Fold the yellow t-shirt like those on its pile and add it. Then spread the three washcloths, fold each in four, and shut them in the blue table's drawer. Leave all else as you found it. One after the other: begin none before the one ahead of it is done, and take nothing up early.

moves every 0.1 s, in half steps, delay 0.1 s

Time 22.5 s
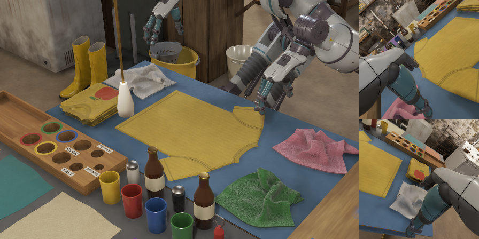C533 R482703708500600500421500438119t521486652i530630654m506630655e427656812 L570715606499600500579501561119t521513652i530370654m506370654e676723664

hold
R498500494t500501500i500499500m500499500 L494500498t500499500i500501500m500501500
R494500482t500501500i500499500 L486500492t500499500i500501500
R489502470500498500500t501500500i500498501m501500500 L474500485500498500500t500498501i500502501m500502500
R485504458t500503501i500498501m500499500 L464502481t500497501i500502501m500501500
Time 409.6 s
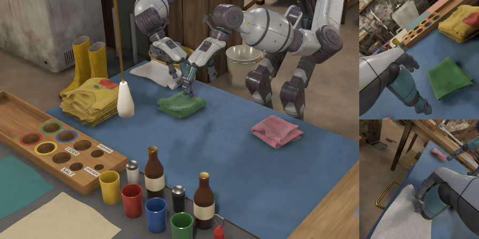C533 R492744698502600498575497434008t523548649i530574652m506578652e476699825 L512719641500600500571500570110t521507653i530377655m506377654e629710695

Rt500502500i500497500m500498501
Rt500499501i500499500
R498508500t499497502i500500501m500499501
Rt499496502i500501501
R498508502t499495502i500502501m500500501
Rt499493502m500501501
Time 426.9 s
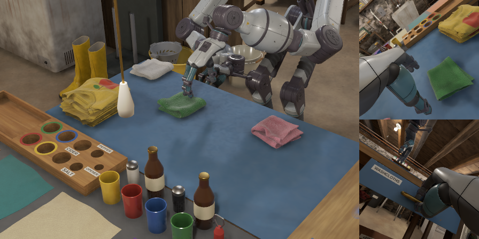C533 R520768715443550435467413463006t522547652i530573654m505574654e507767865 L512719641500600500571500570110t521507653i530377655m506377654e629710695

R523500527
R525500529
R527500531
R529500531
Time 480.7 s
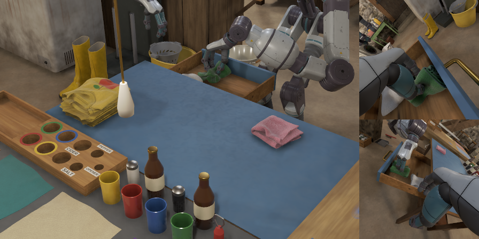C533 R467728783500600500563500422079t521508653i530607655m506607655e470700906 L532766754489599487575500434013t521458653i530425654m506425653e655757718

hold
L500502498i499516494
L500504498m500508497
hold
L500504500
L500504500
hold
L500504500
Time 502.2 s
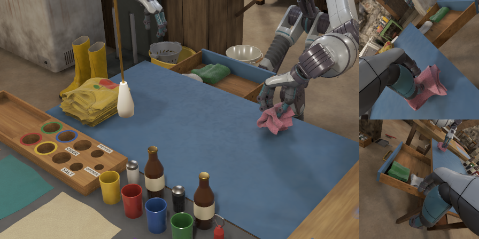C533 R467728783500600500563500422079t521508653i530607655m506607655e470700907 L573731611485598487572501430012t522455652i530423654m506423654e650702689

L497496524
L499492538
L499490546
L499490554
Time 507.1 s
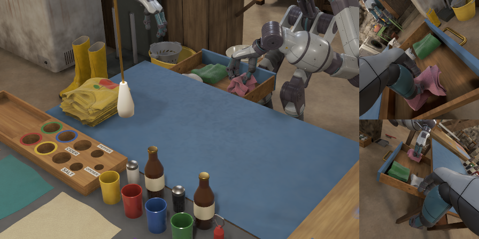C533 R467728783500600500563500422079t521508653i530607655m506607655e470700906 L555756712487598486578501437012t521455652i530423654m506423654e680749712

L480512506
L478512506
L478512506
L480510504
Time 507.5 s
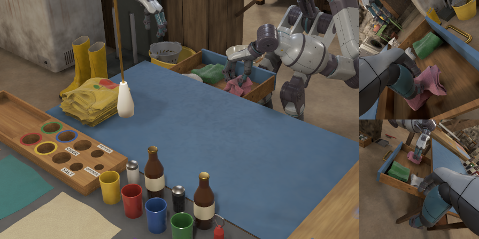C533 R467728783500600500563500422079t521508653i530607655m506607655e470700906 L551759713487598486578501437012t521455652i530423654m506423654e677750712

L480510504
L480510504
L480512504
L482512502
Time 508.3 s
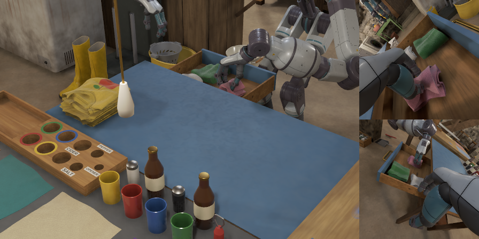C533 R467728783500600500563500422079t521508653i530607655m506607655e470700906 L544764714487598486578501437012t521455652i530423654m506423654e671753714

hold
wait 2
L500502500
L500504500
L498506500
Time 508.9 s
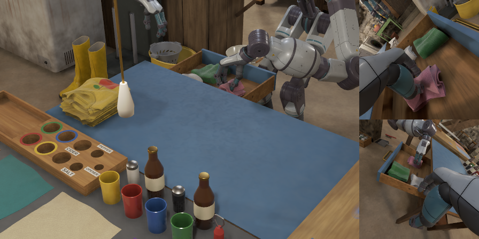C533 R467728783500600500563500422079t521508653i530607655m506607655e470700906 L543764714486598486578502437012t521455652i530423654m506423654e671753714

L498506498
L500506498
L500506500
hold
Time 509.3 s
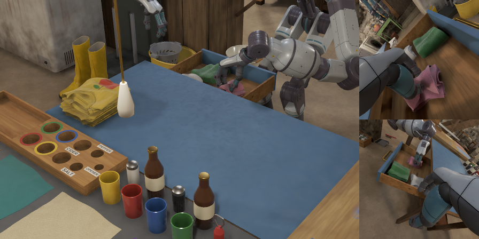C533 R467728783500600500563500422079t521508653i530607655m506607655e470700906 L543765713486598486578502437012t521455652i530423654m506423654e671753714

L500504500
L500504498
L500504498
L498504500
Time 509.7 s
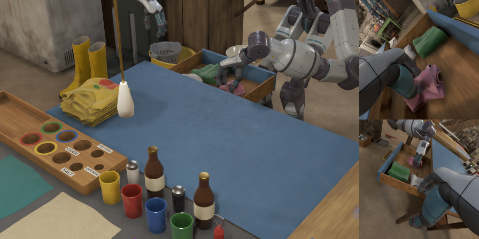C533 R467728783500600500563500422079t521508653i530607655m506607655e470700906 L543766713486598486578502437012t521455652i530423654m506423654e671753714

hold
L500504500
L500506498
hold
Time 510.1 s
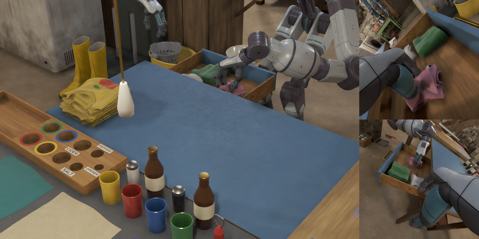C533 R467728783500600500563500422079t521508653i530607655m506607655e470700906 L543766713486598486578502437012t521455652i530423654m506423654e671754715

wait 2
L500504498t503483494i499514496m500506498
L502504498t501497499i499504499m500500499
Lt501508501i500497500m500496500
Lt501510501i500495500m500495500
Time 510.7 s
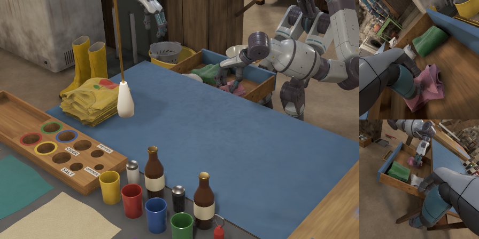C533 R467728783500600500563500422079t521508653i530607655m506607655e470700906 L543766713486598486578502437017t521459652i530422654m506421654e671754715

Lt501510501i500495500m500496501
Lt501507501
Lt501506501i500497500m500497501
L500504498t501506501i500496501m500496501
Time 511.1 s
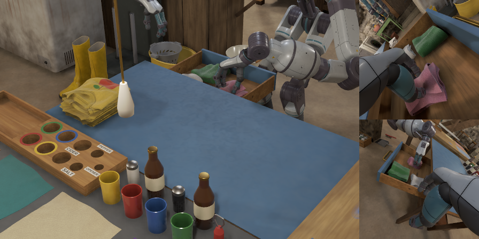C533 R467728783500600500563500422079t521508653i530607655m506607655e470700906 L543766713486598486578502437030t521468653i530417654m506417654e671754715

L502504498
L502502498t501506500i500494500m500494500
hold
hold
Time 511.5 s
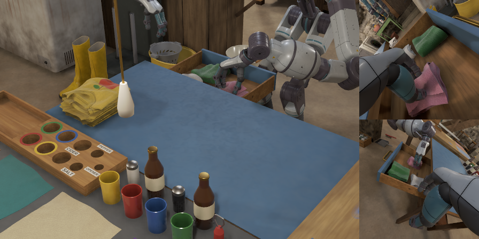C533 R467728783500600500563500422079t521508653i530607655m506607655e470700906 L544766713486598486578502437041t522473653i530412654m506411655e672754715

Lt500504500i500496500m501496500
L502502498t500504500i500496500
Lt500506500i500495500m500495500
Lt500506500i500495500m500496500
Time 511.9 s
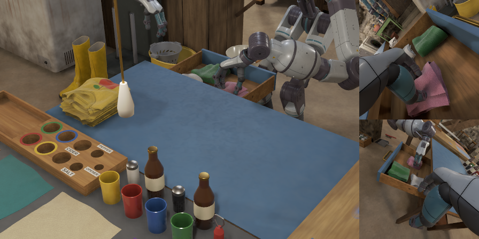C533 R467728783500600500563500422079t521508653i530607655m506607655e470700906 L544766713486598486578502437048t521476653i530408654m506408654e672753715

L500504498t500506500i500495500m500495500
L502502498t500506500i500495500m500496500
L502502498t500507500i500495500m500495500
Li500495500m500495500
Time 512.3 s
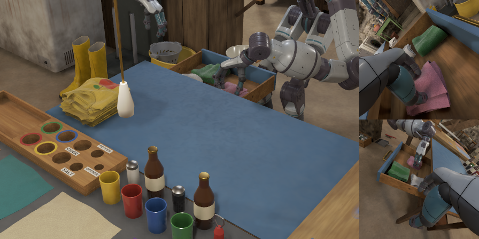C533 R467728783500600500563500422079t521508653i530607655m506607655e470700906 L544766712486598486578502437059t521482653i530402654m506403654e672753715

L500502498t501506500i500494500m500494500
L502502498t501505500
Lt501506500i500494501m499495500
Lm499496500
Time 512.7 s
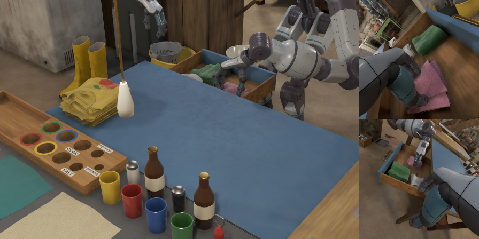C533 R467728783500600500563500422079t521508653i530607655m506607655e470700906 L544767712486598486578502437070t521487653i530397654m506397654e672753715

L500500498t501506500i500495500m499495500
L502502498m500496500
L502502498t500506500i500495499m500494500
hold
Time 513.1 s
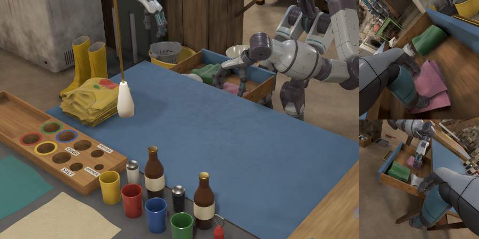C533 R467728783500600500563500422079t521508653i530607655m506607655e470700906 L545767712486598486578502437080t522493653i530392654m505392654e673753715

Lt500502500
Lt500495500i500503500m501501500
L500500498t500487500i500509500m501505500
L500498500t500482500i500512501m500507500
L500494500t500487500i500508501m500505500
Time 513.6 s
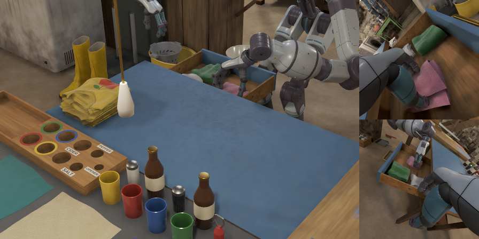C533 R467728783500600500563500422079t521508653i530607655m506607655e470700906 L545767712486598486578502437073t522487653i529395654m506393654e673753714

L500488500t500497500i500502500m500501500
L500480498t500508500i500495500m500497500
L500468500t500513500i500492500m500496500
L500456500t500511500i500493500
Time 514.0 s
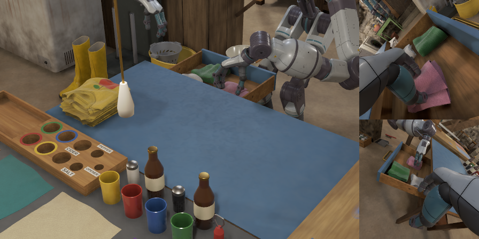C533 R467728783500600500563500422079t521508653i530607655m506607655e470700906 L545763712486598486578502437067t522483653i529398655m506394654e672752713

L500444498
L500436494
L500432492
L502434490t500501500
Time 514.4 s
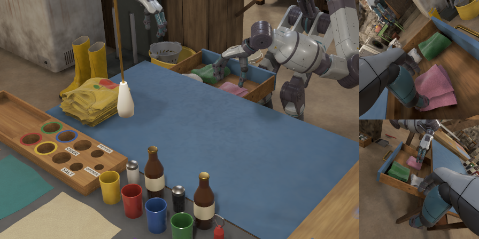C533 R467728783500600500563500422079t521508653i530607655m506607655e470700906 L545751711486598486578502437079t522491653i530392655m506392654e668747709

L504442488500500498500
L506452488
L504472492
hold
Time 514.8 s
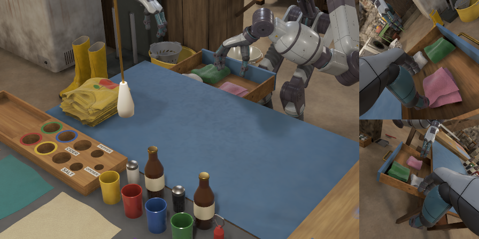C533 R467728783500600500563500422079t521508653i530607655m506607655e470700906 L546739709487598486578501437080t521492653i530392655m506392654e666742705

hold
hold
L506498506502498504500t500499500i500501500m500501500
L516498510504496508500t500498500m500502500
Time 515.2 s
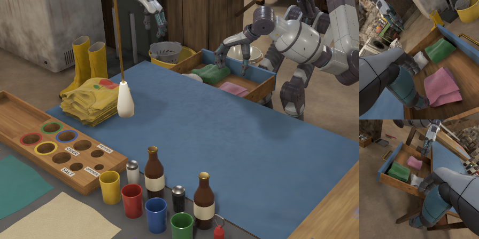C533 R467728783500600500563500422079t521508653i530607655m506607655e470700906 L546739709487598486578501437080t521492653i530392655m506392654e666742705

L528498515508496512500t500497500m500501500
L534498519510494514500t500490500i500505500m500503500
L538498523512492516500t500497500i500503500
L537500525512492518500t500496500i500505500m500505500
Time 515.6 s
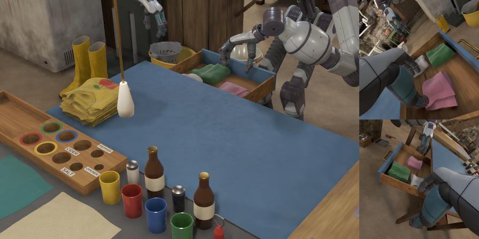C533 R467728783500600500563500422079t521508653i530607655m506607655e470700907 L553738713476597491580514442070t522486653i529396655m506395654e678747710

L539500527512492518500i500504500m500505500
L539502527514492518500t500494500m500501500
L539502527514492518500t499500500i500501500m500501500
L539502527512492518500t500498500i500503500m500503500e567530552
